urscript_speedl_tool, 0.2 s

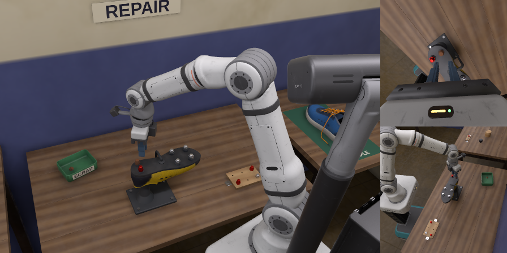R -113 820 884, -1 100 1, 10 -1 100, 23. Base. Camera 1057, 4 63 78, 100 -6 0

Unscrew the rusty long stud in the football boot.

speedl(in_tool([0.061, -0.018, 0.022, 0.00, -0.03, -0.04]), a=5)
rq_move(201)
set_base([0.000, 0.000, 0.00])
